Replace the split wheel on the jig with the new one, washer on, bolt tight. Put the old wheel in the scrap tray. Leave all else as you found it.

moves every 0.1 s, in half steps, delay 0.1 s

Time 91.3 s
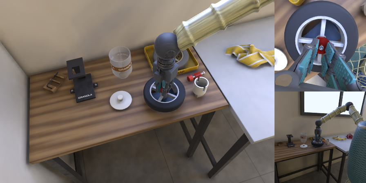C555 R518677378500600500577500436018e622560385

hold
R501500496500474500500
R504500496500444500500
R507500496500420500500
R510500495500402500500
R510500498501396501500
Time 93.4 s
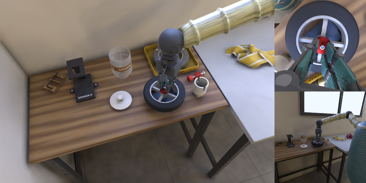C555 R521677383500600500415500552018e636589399

R489500500501396501500
R490500499501396501500
R490500496500396500500
R490500493500398500500e495522509
R491498492501398501500
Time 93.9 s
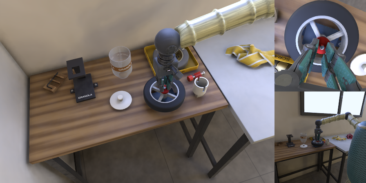C555 R518677383500600500409500458018e634593401

R494500492501398501500
R495498490500410500500
R497500492500426500482
R497500494499454501500
R500500497499482501500
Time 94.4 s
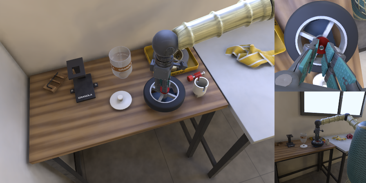C555 R517677381501600500473500404016e632597402

hold
hold
R500498500500520500500
R500498503500546500500
R502498504501570499500
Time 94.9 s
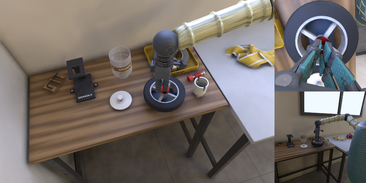C555 R517677381500600500475500403008e633597402

R504498507500590497500
R507498507499600499500e504490496
R509498505500602500500e508492497
R510498504501604499500e507488496
R510498501500604497500
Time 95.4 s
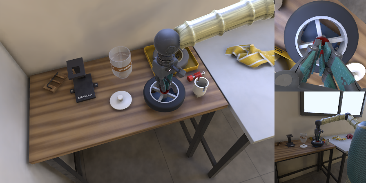C555 R518677383500600500412499453008e634594401

R510498501499602499500
R510498498499602499500
R511498497499602499500
R510498495499604499500
R510498493498604496500
